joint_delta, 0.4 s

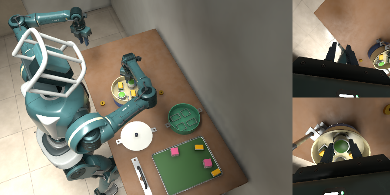R joints 86 0 -102 74 -91 77 44, 457 67 100, 1 0 -100, 51 -86 0, 43. L joints 125 84 -120 116 -85 92 -125, 365 398 227, 0 -1 -100, 41 -91 1, 28. Torso joints 406. Base. Camera -53 -742 1435, 32 42 -85, 78 -62 -1

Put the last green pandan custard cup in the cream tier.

R495498497495497496503498
